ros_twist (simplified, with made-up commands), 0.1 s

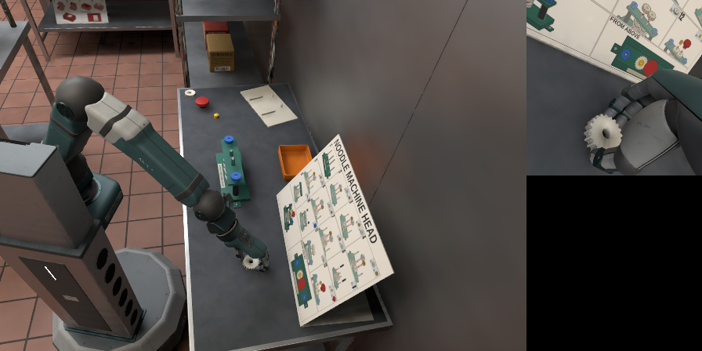R -69 -567 15, 0 0 -100, -25 -97 0, 36, tips 15 20 124, 24 71 125, 7 70 125. Base. Camera -544 -612 883, 68 5 -73, 15 -99 7

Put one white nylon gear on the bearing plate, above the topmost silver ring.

twist: {linear: {x: 0.010, y: 0.007, z: 0.133}, angular: {x: 0.00, y: 0.00, z: 0.00}}
gripper: {position: 0.021}
thumb: {thumb_x: -0.005, thumb_y: -0.015, thumb_z: 0.010}
index: {index_x: 0.000, index_y: 0.010, index_z: 0.005}
middle: {middle_x: 0.000, middle_y: 0.000, middle_z: 0.000}
cmd_vel: {linear: {x: 0.000, y: 0.000}, angular: {z: 0.00}}
